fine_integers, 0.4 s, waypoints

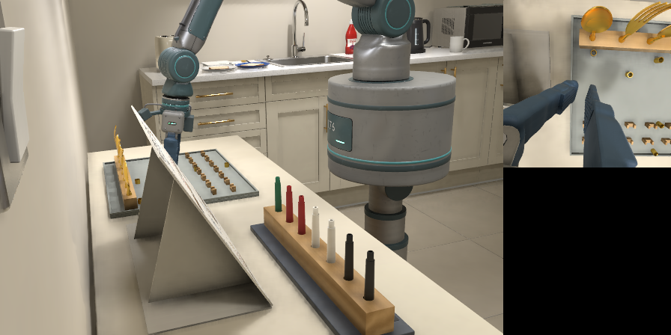R 638 65 87, 16 -2 -99, -24 -97 -2, 17. Base. Camera 785 1216 444, -28 -91 -30, -95 30 -4
63784,6505,8749,31078,-3753,2563,1673,0,0,0

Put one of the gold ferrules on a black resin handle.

69444,5222,6219,31076,-2685,2623,1673,15,-24,2
